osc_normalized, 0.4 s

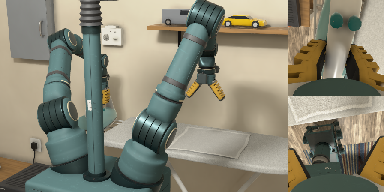R 473 -212 1113, 0 0 -100, 0 -100 0, 87. L 631 358 1003, 0 0 -100, -1 -100 0, 25. Camera -1028 -663 1521, 87 42 -25, 43 -90 -1

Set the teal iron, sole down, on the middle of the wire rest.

[0.000, 0.000, 0.000, 0.000, 0.000, 0.000, -1.00, 0.001, 0.001, -0.116, 0.000, 0.000, 0.000, 0.97]
